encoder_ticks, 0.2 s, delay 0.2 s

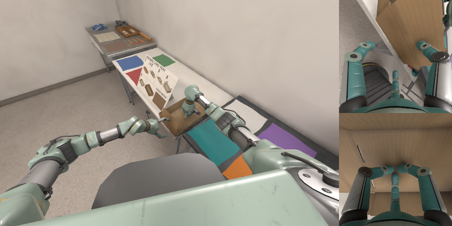R joints 47 19 -43 58 76 -107 -31, 583 -233 812, 1 0 -100, 6 100 0, 11, tips 0 -13 141, 12 6 142, -12 6 142. L joints 50 28 -83 101 -151 50 3, 480 -33 861, 31 -59 -74, 35 -65 67, 101, tips 0 60 150, 50 -29 150, -51 -29 150. Torso joints 473. Base. Head -10 52. Camera 96 -11 1502, 61 -11 -79, -17 -98 0
2586,2268,1559,2705,2909,829,1699,11,0,-13,141,12,6,142,-12,6,142,2615,2363,1100,3192,332,2620,2080,101,0,60,150,50,-29,150,-51,-29,150,473,0,0,2048,1934,2640

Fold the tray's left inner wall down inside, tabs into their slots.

2580,2262,1556,2682,2898,853,1678,27,0,-22,146,19,10,146,-18,10,146,2642,2321,1095,3159,341,2651,2074,64,0,43,146,30,-18,145,-31,-18,145,472,0,0,2048,1934,2640
